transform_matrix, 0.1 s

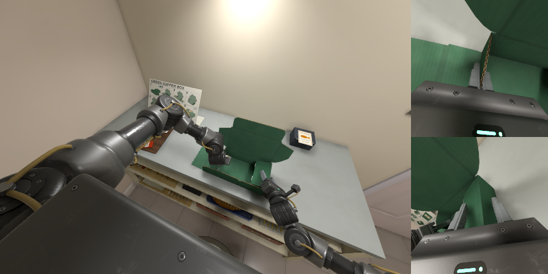R 541 -117 927, 87 27 -40, 3 -86 -52, 54. L 583 132 878, 57 1 -82, 1 -100 0, 2. Base. Camera 116 33 1573, 62 28 -74, 42 -91 0
right matrix: 0.487 0.027 0.873 0.541 -0.441 -0.855 0.272 -0.117 0.754 -0.517 -0.405 0.927; gripper: 0.054
left matrix: 0.822 0.008 0.570 0.583 0.006 -1.000 0.005 0.132 0.570 -0.001 -0.822 0.878; gripper: 0.002
base: 0.000 0.000 0.000

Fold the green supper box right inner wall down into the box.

right matrix: 0.644 0.015 0.765 0.552 -0.366 -0.872 0.325 -0.119 0.671 -0.490 -0.556 0.921
left matrix: 0.836 0.003 0.549 0.582 0.005 -1.000 -0.002 0.130 0.549 0.004 -0.836 0.863; gripper: 0.000
